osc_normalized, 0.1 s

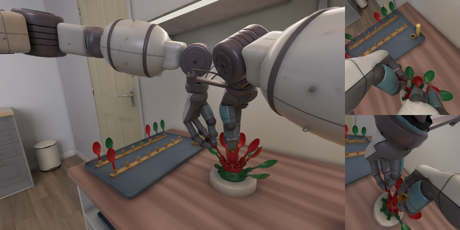R 784 49 133, 0 0 -100, 93 37 0, 17, tips 20 38 153, 33 73 154, 9 78 154. L 782 114 116, 9 -49 -87, -9 -87 48, 0, tips 21 -53 151, 33 -65 155, 8 -64 154. Base. Camera 348 -146 323, 70 68 -23, 68 -73 -7

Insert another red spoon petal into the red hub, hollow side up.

[0.000, 0.000, 0.000, 0.000, 0.000, 0.000, 0.97, 0.000, 0.000, 0.000, 0.000, 0.000, 0.000, 0.000, 0.000, 0.000, -0.001, 0.003, -0.004, 0.000, 0.000, 0.000, 0.99, 0.000, 0.000, 0.000, 0.000, 0.000, 0.000, 0.000, 0.000, 0.000, 0.000, 0.000, 0.000]
